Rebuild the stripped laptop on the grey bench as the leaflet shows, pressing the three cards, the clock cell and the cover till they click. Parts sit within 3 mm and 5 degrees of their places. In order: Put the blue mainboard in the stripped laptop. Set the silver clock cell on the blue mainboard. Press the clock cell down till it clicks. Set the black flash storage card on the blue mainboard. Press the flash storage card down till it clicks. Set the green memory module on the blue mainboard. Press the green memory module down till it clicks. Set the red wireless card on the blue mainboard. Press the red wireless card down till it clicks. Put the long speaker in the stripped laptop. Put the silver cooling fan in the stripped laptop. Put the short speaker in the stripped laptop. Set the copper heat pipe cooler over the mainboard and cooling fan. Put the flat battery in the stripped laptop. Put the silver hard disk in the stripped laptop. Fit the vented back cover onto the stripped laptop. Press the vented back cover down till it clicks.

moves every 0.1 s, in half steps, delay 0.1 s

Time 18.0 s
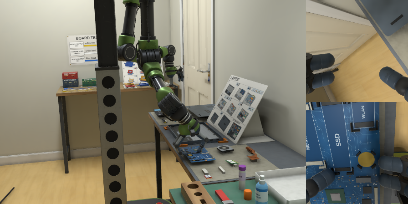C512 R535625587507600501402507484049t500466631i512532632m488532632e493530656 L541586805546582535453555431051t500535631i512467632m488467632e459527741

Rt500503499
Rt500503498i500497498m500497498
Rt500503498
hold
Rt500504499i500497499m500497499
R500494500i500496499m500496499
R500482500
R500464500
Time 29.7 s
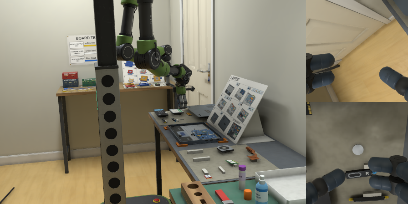C512 R537613741500600498519498402025t500478629i512521631m488521631e492531659 L535586818545582536455556430051t500535631i512467632m488467632e455527752

R503538496500502500500
R505556493500504500500
R508566491
R506564491500504500500
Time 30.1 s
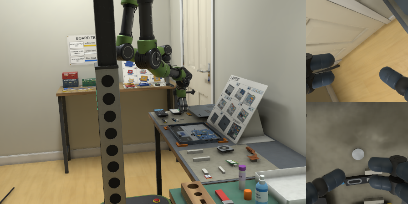C512 R538618741500600497518497402025t500478629i512521631m488521631e492531661 L535586819545582536455555430051t500535631i512467632m488467632e455527752

R503556494
R501544496
R500532500
hold
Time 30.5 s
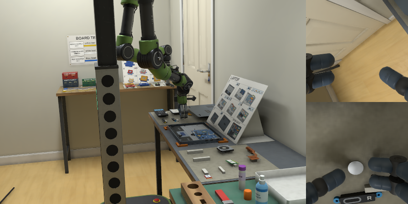C512 R539627740500600497517497401025t500478629i512521631m488521631e495531664 L535586819545582536455555430051t500535631i512467632m488467632e455527752

hold
R498502498
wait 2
Rt500505500i500495500m500495500
hold
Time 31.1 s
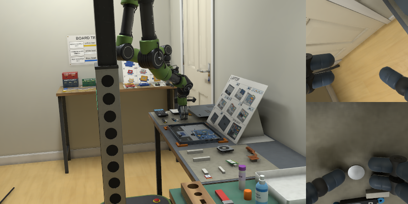C512 R539629740500600497517497401025t500478629i512521631m488521631e496531665 L535586819545582536455555430051t500535631i512467632m488467632e455527752

Rt500505500i500495500m500495500
Rt500505500i500495500m500495500
Rt500505500i500495500m500495500
Rt500505500i500495500m500495500
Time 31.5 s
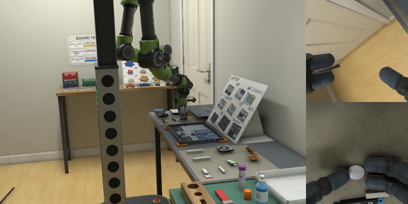C512 R539629740500600497517497401014t500484629i512515631m488515631e496531665 L535586819545582536455555430051t500535631i512467632m488467632e455527752

Rt500505500i500495500m500495500
Rt500499500i500495500m500500499
Rt500501499i500498498m500498498
Rt500503498i500497498m500497498
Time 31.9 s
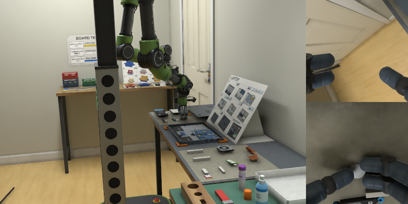C512 R539629740500600497517497401007t500488630i512511632m488513632e496531665 L535586819545582536455555430051t500535631i512467632m488467632e455527752

Rt500503499i500499498
hold
hold
R498494498t500503498m500496498
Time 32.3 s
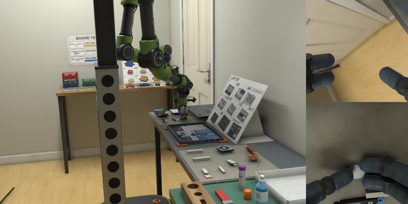C512 R539629740500600497517497401007t500487629i512511631m488513631e496531665 L535586819545582536455555430051t500535631i512467632m488467632e455527752

R498484498i500498499
R498468500500496500500
R498450500500490500500
R499432496500478500500
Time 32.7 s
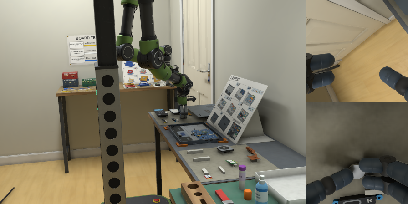C512 R539627740500600497517497402007t500487629i512511631m488513631e495531664 L535586819545582536455555430051t500535631i512467632m488467632e455527752

R501420484500466500500
R506432458500456500500
R511450431500452500500
R515474405500450500500
